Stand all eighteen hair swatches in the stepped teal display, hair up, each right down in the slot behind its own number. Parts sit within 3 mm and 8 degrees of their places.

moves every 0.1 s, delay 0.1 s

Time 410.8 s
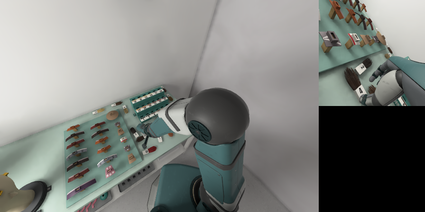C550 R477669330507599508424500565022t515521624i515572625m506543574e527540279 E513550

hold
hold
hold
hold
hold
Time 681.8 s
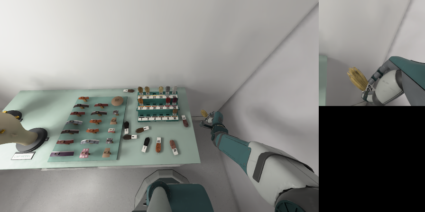C557 R584652327489586550572472563010t515529624i515563625m506545563e552544234 E589557

Rt501507499i501494499
Rt500504499i500497499m500500501
R501500499m500499502
hold
Rm500499502
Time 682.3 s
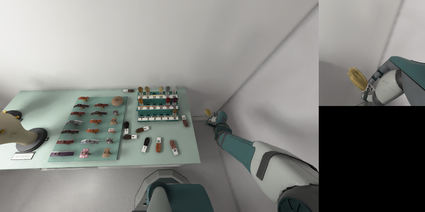C557 R587652327489585552574472562010t515529624i515564625m506544565e553545234 E589557

B498500500
B494500500
B487500500
B480500501
B473500501
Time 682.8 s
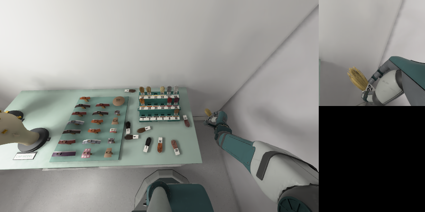C557 R586652327489585552574472562010t515529624i515564625m506544566e553545234 E589557

B466500501
B460500502
B455500502
B450500502
B444500502
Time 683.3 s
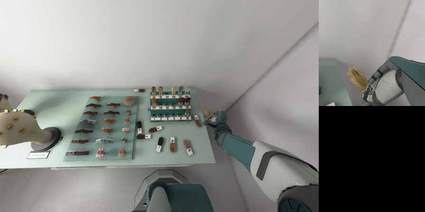C557 R586652327489585552574472562010t515529624i515564625m506544566e553545234 E589557

B440500502
B437500502
B434500503
B431500503
B429500503
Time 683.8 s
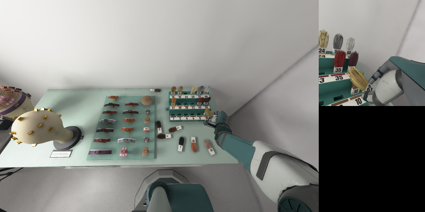C557 R587652327489585552574472562010t515529624i515564625m506544566e553545234 E589557

B427500503
B427500503
B428500503
B429500503
B430500502
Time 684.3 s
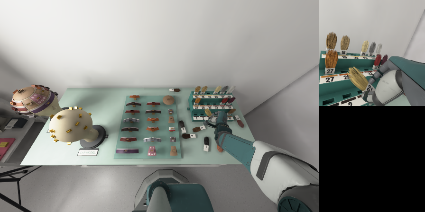C557 R587652327489585552574472562010t515529624i515564625m506544566e553545234 E589557

B432500502
B435500502
B439500503
Ri501495499m500500501 B443500502
B447500502
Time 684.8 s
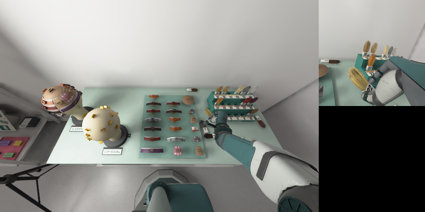C557 R587652327489585552574472562010t515529624i515564625m506544566e553545234 E589557

B452500502
B458500502
B465500501
B471500501
B477500501
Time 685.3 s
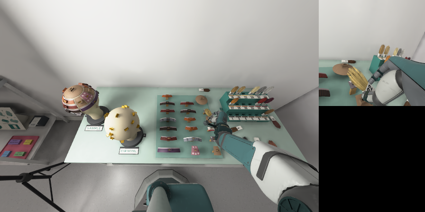C557 R587652327489585552574472562010t515529624i515564625m506544567e553545234 E589557

B484500501
B491500500
hold
hold
hold
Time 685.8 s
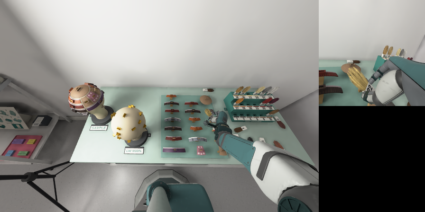C557 R587652327489585552574472562010t515529624i515564625m506544567e553545234 E589557

hold
hold
E495499
E477494
E447486
E413478
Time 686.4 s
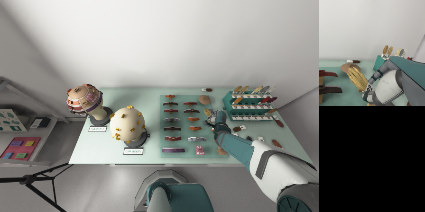C557 R582652331487585551570472565010t515529624i515564625m506544567e553545237 E586557

E383470
E364466
E358464
R500500500500500500500 E365466
E385471
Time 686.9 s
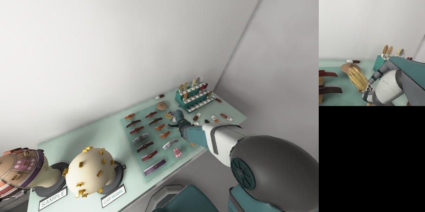C547 R506655357458585532516472595010t515529624i515564625m506544567e540548264 E549547

E416479
hold
hold
hold
hold
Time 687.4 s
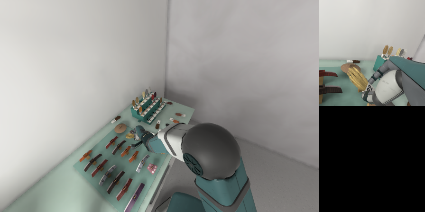C542 R461657349450585516482472594010t515529624i515564625m506544567e526550274 E528542

hold
hold
hold
R506497515500504503500
R512494532499509506500
R517492545498512509500
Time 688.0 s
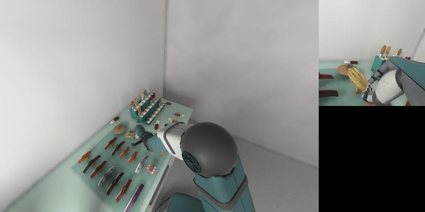C542 R463656356447583518489472595010t515529624i515564625m506544567e526551277 E528542

R521492552498514512500
R524491557499516515500i501494499
R525491559499517517500t500506499i501493498m500501500
R525491559499517519500t500507499i501492498m500501499
R526492560500516521500t500508499i501492498m500501498
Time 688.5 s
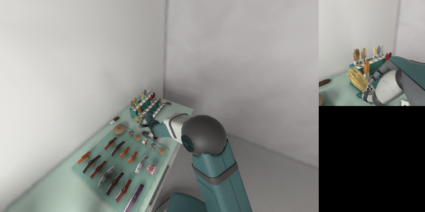C542 R473650386433566533524477594010t514529624i516563625m506544566e529558289 E528542

R525492561501515521500t501510498i501491498m500500497
R521492561501513521500t501511497i501490497m500500498
R506494560501510521500
R489498559501507520500m500501499
R475501553501503518500
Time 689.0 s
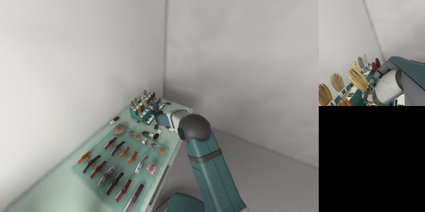C542 R477646419421538548549491587010t514529624i515563625m506545563e529576304 E528542

R466501546501501516500
R467501538501500512500
R473502530501500508500
R485501517500500505500
R495500506500500502500
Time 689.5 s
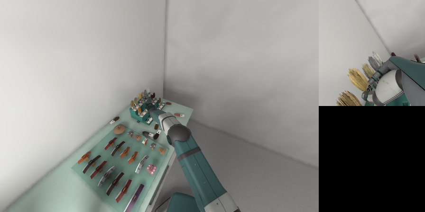C542 R462647437415522549550501587010t514529624i515563625m506545563e523600312 E528542

Rt501508498i501492498
Rt501505499i501495499
Rt501504499i501496499m500499502
R500501499501500500500m500499503
R499503499
R499506500m500500502
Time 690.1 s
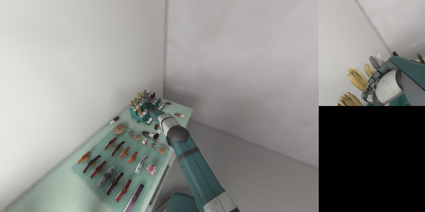C542 R462647437415521549550500587010t514529624i516564625m506544565e523602312 E528542

R499506500
R500505500
R500504499
R501503499
hold
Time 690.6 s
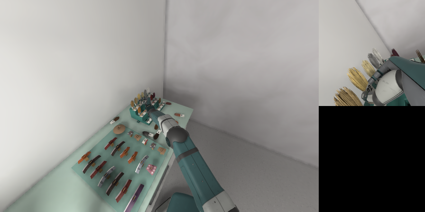C542 R461650437415521549550500587010t515529624i516564625m506544566e523603313 E528542

hold
hold
R500502500
R500505500
R500506500
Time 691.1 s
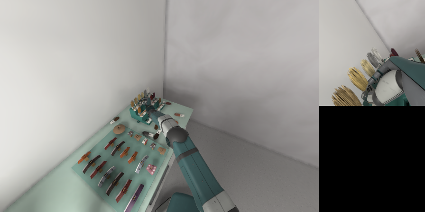C542 R461651437415521549550500587010t515529624i516564625m506544566e523604313 E528542

R500505500t501503499i500497499
Rt500501500i500499500
R501501500t500499500i500501500
Rt499497500i500503500
Rt499496500i500504500
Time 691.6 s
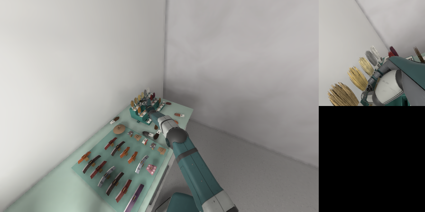C542 R462652437415521549550500587013t515527624i516566625m506544566e522605313 E528542

hold
Rt500498500i500502500m500500502
Rt501499500i500501500m500499505
R501499499i500501500m500500506
R506497496m500500502
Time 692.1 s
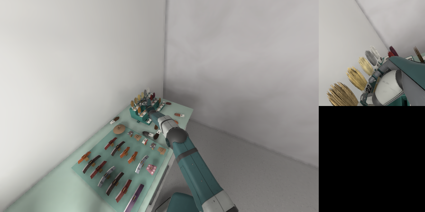C542 R462652437415521549550500587017t515524624i516569625m506544571e523605313 E528542

R512496493500501500500m500500502
R515495491500501500500m500500502
R513495491500501500500
R508497495m500500502
hold
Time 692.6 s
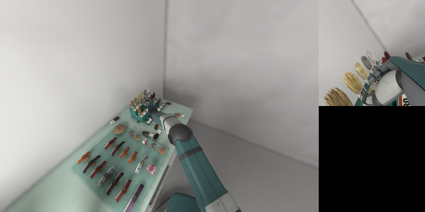C542 R468650433416521550552500586018t515524624i516570625m507544574e525596312 E528542

hold
hold
hold
R515503497499501496500t500499500i500501500
R531506494498502491500
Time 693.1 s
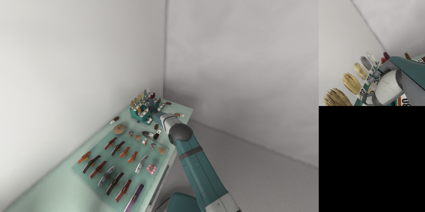C542 R471651433417523551552499585018t515524624i516570625m507544574e526595312 E528542

R543507492496503486500
R548510491495502482500
R552510491493501478500
R553510491491499475500
R553510492490497474500
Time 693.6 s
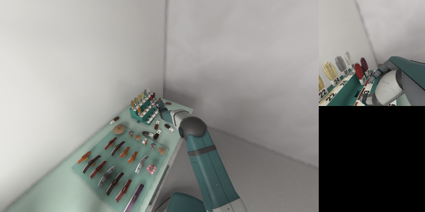C542 R497657428432555549552489585019t515523624i516571625m507544574e536581309 E528542

R552511493489496474500
R551511493488494475500
R552510493487493476500
R555511493487492478500
R556513493487492479500
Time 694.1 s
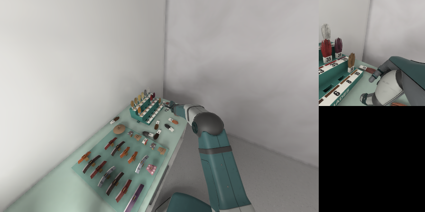C542 R526665423462589526537488592019t515523624i516571625m507544574e547575308 E528542

R554513493487493483500
R552512494488494486500
R546511494491496490500
R537509495494498494500
R522505497497499497500
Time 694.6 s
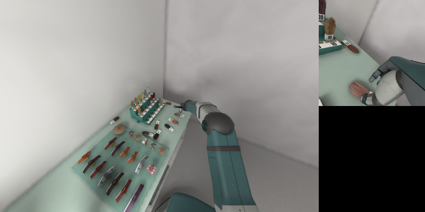C542 R552672418482598506526499597019t515523624i516571625m507544574e556578310 E528542

hold
hold
R500500500500500500500
hold
hold
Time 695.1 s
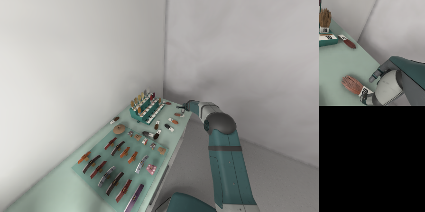C542 R554672418483598505526500597019t515523624i516571625m507544574e557578310 E528542

hold
hold
R500504500
R500508500
R500510500500499500500
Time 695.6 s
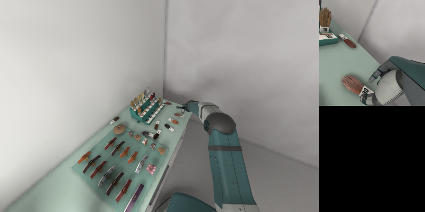C542 R554674418483598505526500597019t515523624i516571625m507544574e557579310 E528542

R500511500
R499510501
R500509501500500500500t500505500i499495500
R500506500
Rt500505500i500495500
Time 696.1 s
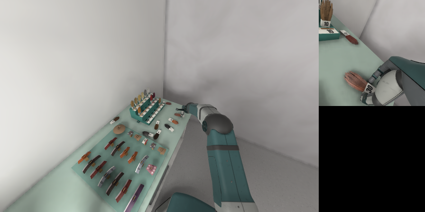C542 R554679418483598505525500597014t515526624i515567625m507544574e557582312 E528542

Rt500505500i500494500
Rt500505500
Rt500501500i500498500
R500501500500499499500t500501499m500500499
R500500500499495496500
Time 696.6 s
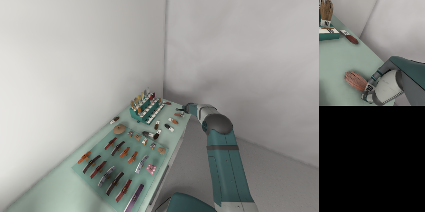C542 R554679418484599504525500597011t515528625i515564626m507544574e557582312 E528542

R499500500498490493500m500500498
R498500500499486490500
R497500500499484489500
R497500500499482487500
R498500500500481487500
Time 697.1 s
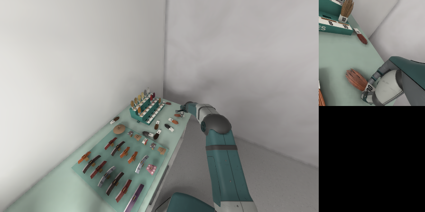C542 R553678418502600500499500600011t515528624i515564626m507544573e556583312 E528542

R498500500501481487500
R497501499502481487500
R497501499504482487500
R497501499504484488500
R498501498504486489500
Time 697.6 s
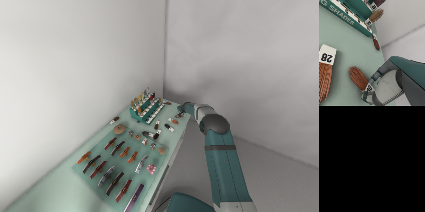C542 R553678418525596509466500594011t515528624i515564626m507544572e554581312 E528542

R498501498504489491500
R499501499502494495500t500501500i500499500
Rt500499500i500501500
Rt500496500i500504500
R501500500500500500500t500495500i500506500
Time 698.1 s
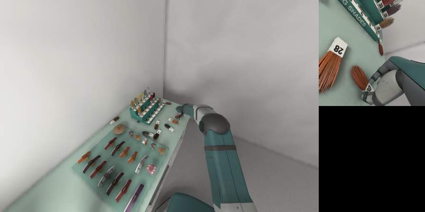C542 R553679418532593516456500590013t515526624i515565626m507544572e553580311 E528542

Rt500492500i500511500m500500501
Rt500497500i500510499
Rt500499500i500507499
R500500500i500501500m500500501
Ri500498500
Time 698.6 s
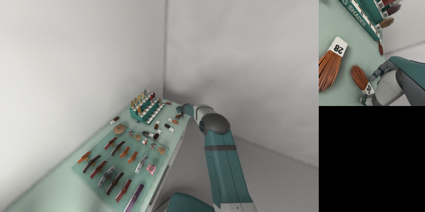C542 R553679418532593516456500590023t515521624i515574625m507544574e553580311 E528542

Ri500497500
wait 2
R500500499499501501500i500499500
R500500499499503502500t500505500i500496500
R500500499
R500500499500501501500t500505500i500496500
Rt500504500i500496500
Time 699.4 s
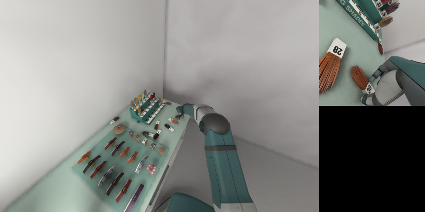C542 R553679418531594514458500591017t515524624i515570625m507544574e554580311 E528542

Rt501504500i500496500
Rt501504500i500496500
Rt501505500i500496500
Ri500496500
Rt500502499i500498499
Rt501505498i501495498m500500499
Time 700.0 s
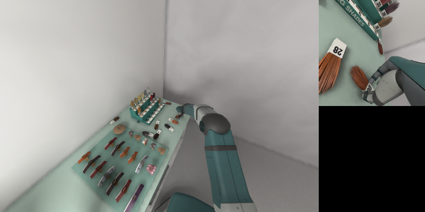C542 R553678417530594514458500591010t515529625i515565626m507544574e554580311 E528542

Rt501510497i501491497m500500497
Rt501507498i501494499
R500499500t500504500i500498500m500500497
R500493500m500500497
R499486500t500503499i500497499m500500497
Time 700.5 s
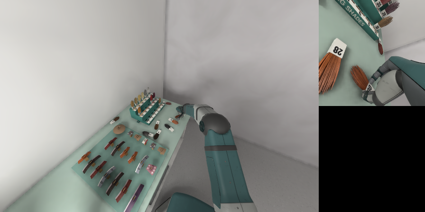C542 R553678417530594514458500591010t515530624i515565625m507544570e554580311 E528542

R494481500500501502500t501505499i501495499m500500497
R486480500501503504500
R470482501504507511500
R456485501507512517500
R453488500508514521500t500505499i500494499
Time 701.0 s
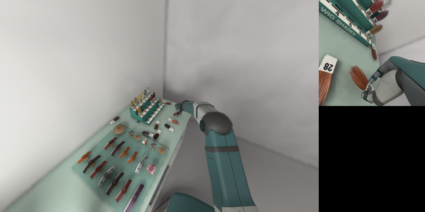C542 R543669418520597516466492594010t515530624i516565625m507544567e549574307 E528542

R457489500507515523500t500506498i500493498m500500499
R462490500506515524500t501507498i501492498m500500498
R465491500506514524500t501509498m500501498
R466493499506513524500t501510498i502491498m500501498
R467493500505512525500t501511497i502490497m500501498
